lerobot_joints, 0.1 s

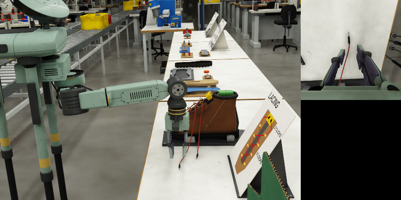R joints 86 102 -87 87 -78 94 105, 644 -373 49, 0 0 -100, -97 23 0, 33. Torso joints 617. Base. Camera 463 -1659 647, 7 95 -29, 100 -8 -5
{"j1.pos": 86.1, "j2.pos": 102.0, "j3.pos": -86.6, "j4.pos": 86.8, "j5.pos": -78.1, "j6.pos": 94.1, "j7.pos": 104.8, "grip.pos": 28, "t1.pos": 617.0, "forward.pos": 0.0, "left.pos": 0.0, "turn_left.pos": 0.0}

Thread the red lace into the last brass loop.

{"j1.pos": 85.5, "j2.pos": 100.1, "j3.pos": -87.3, "j4.pos": 86.4, "j5.pos": -80.0, "j6.pos": 93.3, "j7.pos": 112.2, "grip.pos": 13, "t1.pos": 618.1, "forward.pos": 0.0, "left.pos": 0.2, "turn_left.pos": 0.0}
